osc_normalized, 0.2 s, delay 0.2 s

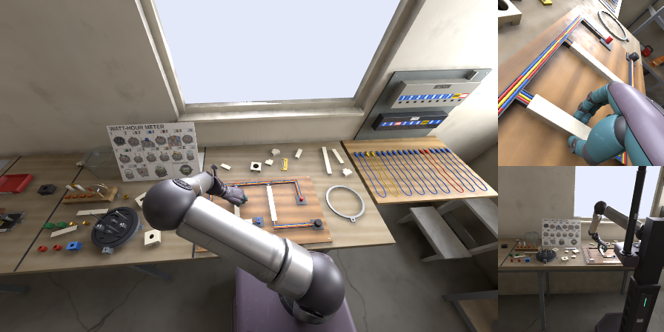R 446 179 880, -1 -2 -100, -1 -100 2, 24, tips 14 27 124, 21 65 125, 7 65 124, -10 43 56, -22 42 51. Base. Head -4 51. Camera 19 151 1672, 63 -5 -77, -7 -100 0

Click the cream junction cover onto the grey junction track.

[0.016, 0.298, 0.071, 0.016, 0.001, 0.176, -0.58, 0.000, 0.013, 0.001, 0.007, -0.012, 0.001, -0.006, -0.005, -0.002, 0.000, -0.009, 0.023, 0.007, -0.009, 0.021, 0.000, 0.000, 0.000, 0.000, 0.000]
